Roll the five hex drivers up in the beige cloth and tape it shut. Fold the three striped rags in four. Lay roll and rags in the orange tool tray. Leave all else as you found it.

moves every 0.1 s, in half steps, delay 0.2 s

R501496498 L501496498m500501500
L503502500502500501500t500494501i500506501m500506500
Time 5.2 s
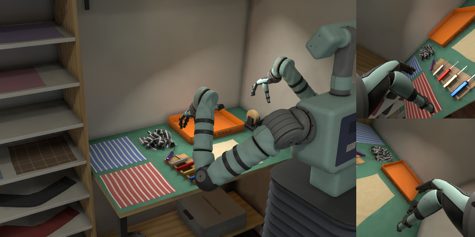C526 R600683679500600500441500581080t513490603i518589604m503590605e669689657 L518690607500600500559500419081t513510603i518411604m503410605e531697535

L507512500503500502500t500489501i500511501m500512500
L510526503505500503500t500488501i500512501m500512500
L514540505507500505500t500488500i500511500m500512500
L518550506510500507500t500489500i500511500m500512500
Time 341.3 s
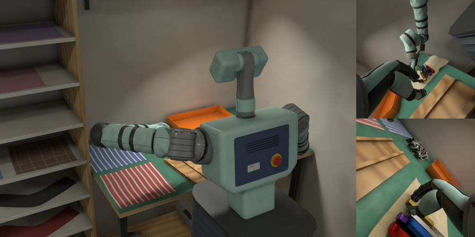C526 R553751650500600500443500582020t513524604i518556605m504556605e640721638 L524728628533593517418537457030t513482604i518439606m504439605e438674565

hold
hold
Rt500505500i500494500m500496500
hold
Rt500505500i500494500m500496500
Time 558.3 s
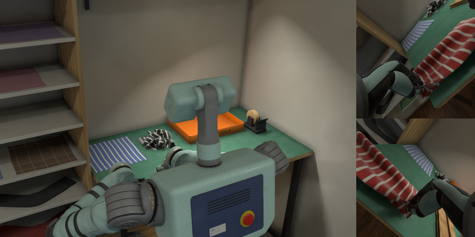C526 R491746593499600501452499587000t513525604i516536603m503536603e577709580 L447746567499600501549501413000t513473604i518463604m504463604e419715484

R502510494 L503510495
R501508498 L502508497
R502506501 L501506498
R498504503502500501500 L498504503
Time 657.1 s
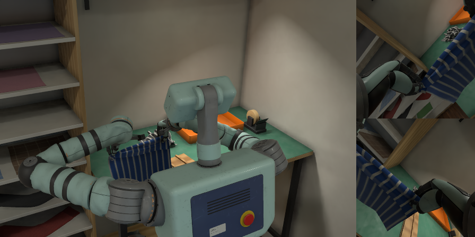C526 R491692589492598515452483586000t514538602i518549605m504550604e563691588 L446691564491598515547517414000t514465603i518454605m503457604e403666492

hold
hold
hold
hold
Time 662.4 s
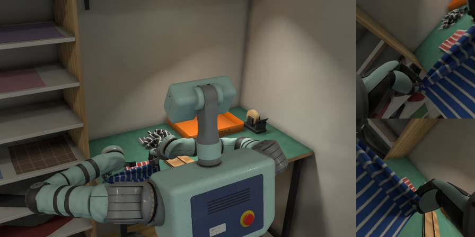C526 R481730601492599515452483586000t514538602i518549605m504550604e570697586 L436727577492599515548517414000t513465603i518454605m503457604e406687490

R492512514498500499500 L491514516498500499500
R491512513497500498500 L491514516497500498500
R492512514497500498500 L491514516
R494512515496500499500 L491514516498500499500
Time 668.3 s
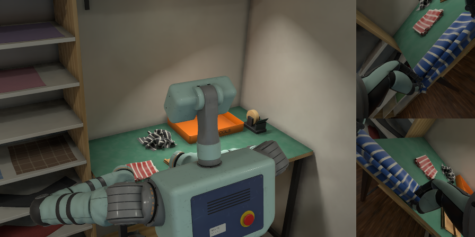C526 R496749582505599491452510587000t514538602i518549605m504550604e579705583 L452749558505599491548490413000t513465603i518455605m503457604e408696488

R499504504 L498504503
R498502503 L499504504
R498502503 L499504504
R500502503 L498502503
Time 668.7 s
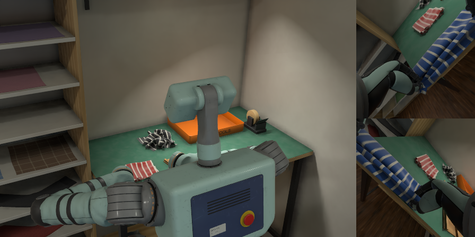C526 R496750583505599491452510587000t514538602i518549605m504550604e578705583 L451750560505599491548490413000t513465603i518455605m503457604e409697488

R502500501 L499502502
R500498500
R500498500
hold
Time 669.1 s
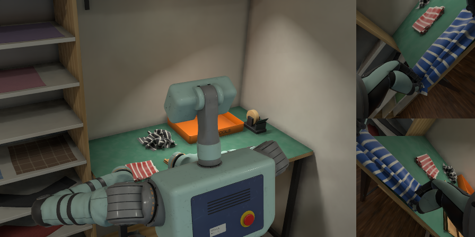C526 R495751584505599491452510587000t514538602i518549605m504550604e578705582 L451751560505599491548490413000t513465603i518455605m503457604e409697489

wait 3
R501500498
R501502498
R503502500
hold
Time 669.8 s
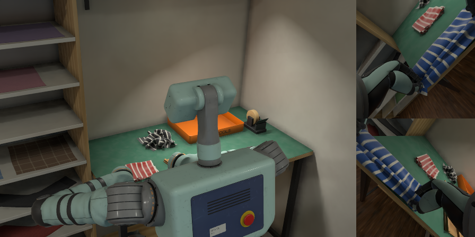C526 R495751584505599491452510587000t514538602i518549605m504549604e578705582 L451751560505599491548490413000t513465603i518455605m503457604e409697489

hold
Rm500498499
R502500497t500499500i500499499m500504500 L502498497t500497499i500502499m500495501
R505500493t499483503i500512501m500514501 L502498494t499514502i500487501m500485502
R506502492t499471503i500521501m500516501 L503498492t499526501i500478500m500475501
R506500492t499473502i500522501m500520501 L506498492t500526501
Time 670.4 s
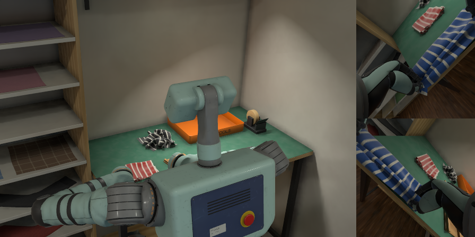C526 R495751584505599491452510587001t514537602i518550604m504551604e578706582 L451751560505599491548490413000t513465603i518454605m503455604e409697488

R505502493i500520500m500518501 L505498493i500482499m500483499
R503502495i500516499m500515500 L503498495t500507500i500487499m500492500
R503504495i500513499m500511500 L503498495498500499500i500490499
R505504493 L503500495m500500501
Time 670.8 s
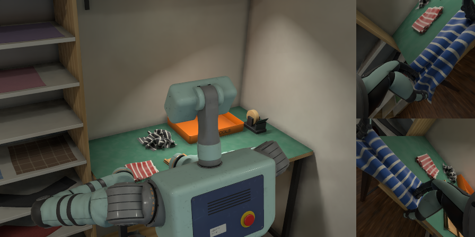C526 R496751582505600492452510587046t513510605i518568605m504568605e579706582 L451751559505599491548490413045t513490605i518433605m503432605e409698488

R505504493m499506501 L503500495m500501500
R505502493i500503500 L505498493i500499500
R505502493i500500501m499502502 L505500493i500500501
R505502493i500498501 L505500493i500502501m500502500
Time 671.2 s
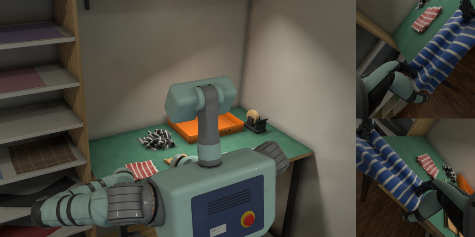C526 R497751581505600492452509587058t513507605i517578604m504576604e579706582 L452751557505599491548489413053t513492605i518424604m503428605e409698488

R506502492i500496501m500499502 L506500492i500504501
R506502492i500495500m500497501 L506500492i499505501
Ri500495500m499495501 Li499507501
Rm499493501 Li500507501m501501500
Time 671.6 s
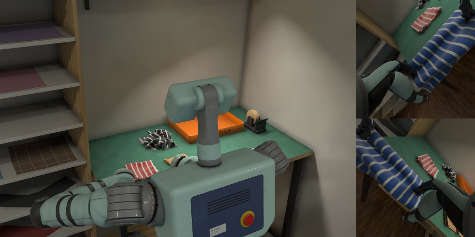C526 R497751580505600492452509587058t513507605i517576605m504579605e580706582 L453751556505599491548490413053t513492605i518423605m503429605e408698487

Rm499491501 Li500508500
Rm499490500 Li500508500
Ri500499500m500490500 Li500508500
Rm500491500
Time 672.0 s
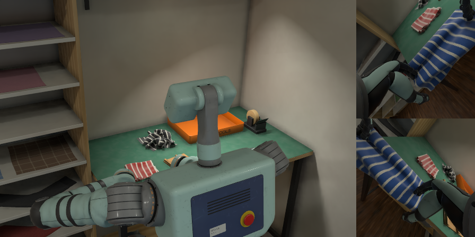C526 R497751580505600492452509587055t513507605i517572605m503577606e580706582 L453751556505599491548490413051t513492605i517427606m504430605e408698487

Rm500493500
Li500505499
Lm499499500
Rm501496500
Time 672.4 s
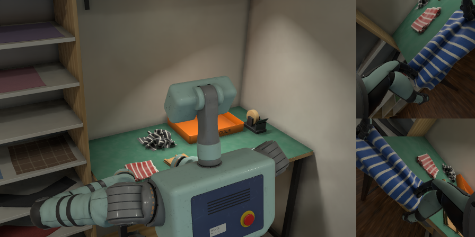C526 R498751580505600492452509587051t513507605i517571605m503570605e580707582 L453751556505599491548490413049t513492605i517430606m504430605e408698487

Rm501497500 Li500501500
Ri501500500
Rm500498500 Li501500501
Rm500499500 Li501499501
hold
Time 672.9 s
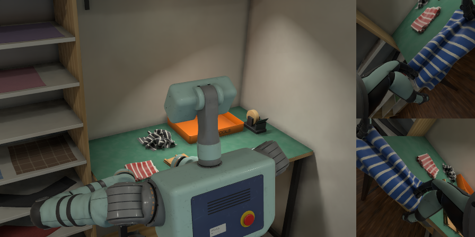C526 R498751580505600492452509587050t513507605i518571605m504569605e580706582 L453751556505599491548489413048t513492605i518432605m503430605e409698487

R499500502i500501500m499500500 L499502504i501498500
R497502505 L497502508
R494502508m500501500 L496500509i501496500
R495502511m500503500 L495500511i500494500m501499501
R495502511i501503500 L495502511i500494500m501498501
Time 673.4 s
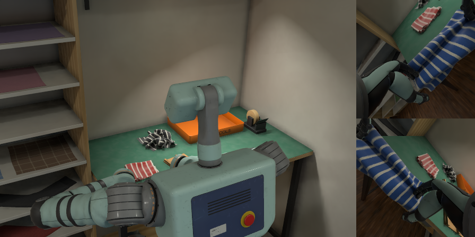C526 R497751581505600492452510587049t513507605i518570605m503568605e579706582 L452751557505599491548489413048t513492605i518433605m503430605e409698487

R496502509i501504500m500504501 L495502511i500494500
R494502508m500504501 L495502511i500494500
R493502510i500505500m500504501 L495502511i500494500
R495502511m500504501 L495502511i500494500m500497500
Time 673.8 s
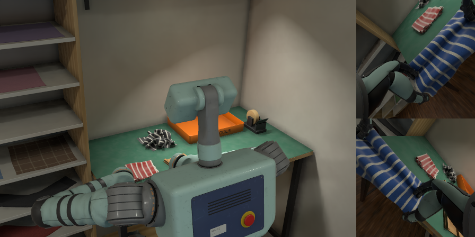C526 R496751583505600492452510587050t513507605i518570605m503569605e579706582 L451751559505599491548489413048t513492605i518431605m504431605e409698488

R496502509m500505501 L495504511i500493500m500496500
R496502509i500504500 L494502513
R495502511m500505501 L494502513
R494502513 L494502513i500492500m500496501
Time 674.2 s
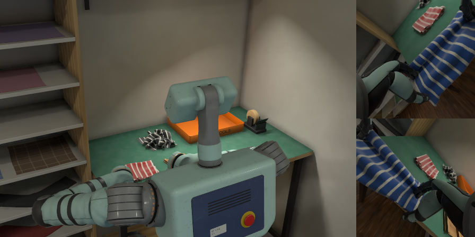C526 R495751585505600492452510587051t513507605i518572605m504570605e578705582 L450751561505599491548489413049t513492605i518431605m503430605e409698489

R495504511m499505501 L492502511
R495502511m499506501 L493502510m500496501
R496502509 L495502511
Ri500502500
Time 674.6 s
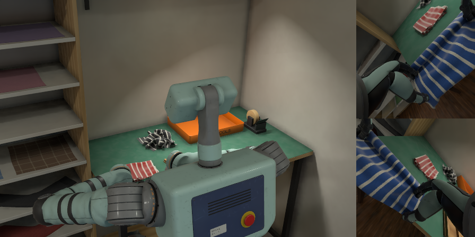C526 R493751588505600492452510587052t513507605i518573605m503571605e577705583 L449751564505599491548489413050t513492605i518429605m503429605e410697490

Ri500501500 Li501495500
hold
Ri500499500m500506501
Li501496501
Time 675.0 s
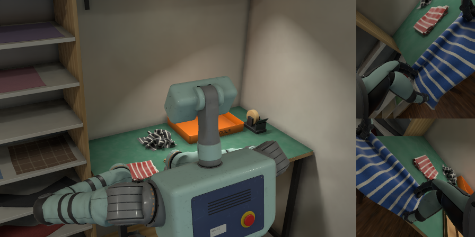C526 R493751588505600492452510587052t513507605i518573605m503571605e576705583 L448751564505599491548490413051t513492605i518428605m503429605e410697490

R499504502 L498502503i500497501
R497502505 L495502507i500497500
R494502508i500499500 L494502508
R493504507m500506500 L494502508i500496499
R494504505 L494502508m500498500
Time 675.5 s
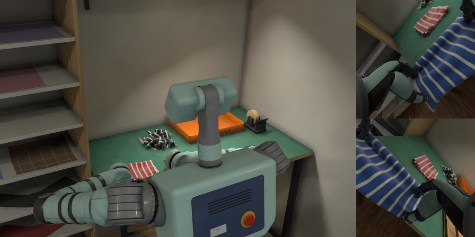C526 R492751589505600492452510587052t513507605i518572605m503571605e576705583 L448750565505599491548490413051t513492605i518429606m503428606e410697491

R494502505 L493502510i500497499
R493502507m501507501 L493502510
R493502507 L494500508
R494502505i500502500m501505501 L494500508m500498500
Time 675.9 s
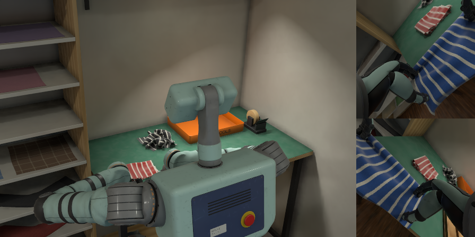C526 R491751591505600492452510587052t513507605i518570605m503573605e575705583 L446751567505599491548489413051t513492605i518429605m503429605e410697491

R494502505 L494502508
R493502507i500502500 L494502508i500498501m500499501
R493502507m500504501 L493500507
R497502505i500502500m500504502 L493500507
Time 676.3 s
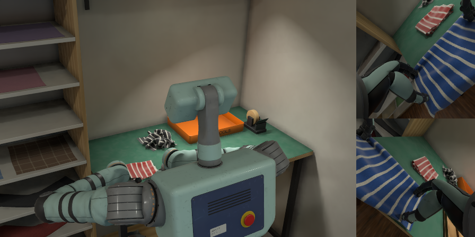C526 R489751592505600492452510587052t513507605i518571605m504573605e573704583 L445751569505599491548489413050t513492605i518429605m503429605e410697492

R499502502 Li500498500
hold
Ri501500500m499505501 L500502500
Ri500499500
R499504502 L499502502
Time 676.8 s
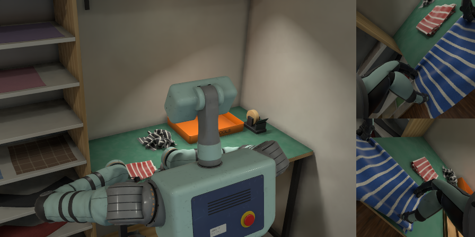C526 R489751593505600492452509587052t513507605i518572605m504572606e573704583 L444751570505599491548489413050t513492605i518429606m503430606e410696492

R498504503 L498500503m501498500
R498502506 L497500505
R498502506 L497502508m500497500
R497502505m500506500 L497502508m500497500
R497502505 L497500505
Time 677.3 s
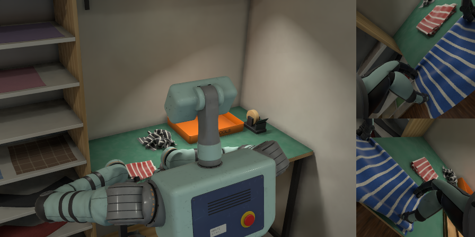C526 R488751594505600492452510587051t513507605i518572605m503571606e572704583 L444751571505599491548489413050t513492605i518430605m504430605e411696493

R497502508m500506500 L497502505
R497502508 L497502508
R498502503 Li500496500
hold
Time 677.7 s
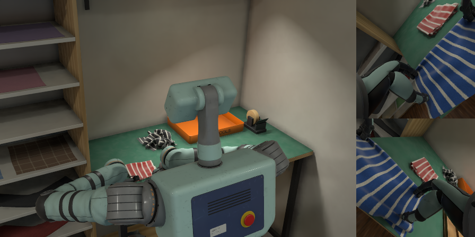C526 R488751595505600492452510587052t513507605i518571605m503572605e572704583 L443751572505599491548489413050t513492605i518430605m504429605e411696494

R500502500
Ri500501500m500505501 Li500495500
hold
R499502502497500500500
R498500503494500498500i500502500
R497500505492500497500 L499502502i501496499m499499500
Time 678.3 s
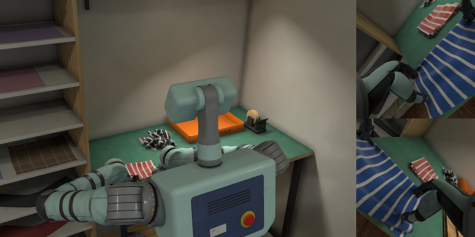C526 R487751596505600492452510587052t513507605i518571605m503572605e571704583 L443751573505599491548490413051t513492605i517429605m504428605e411696494

R497500505494500498500
R497500505494500498500m501505501
R498500506493500495500
R498500506493500495500 Li500497501m500500501
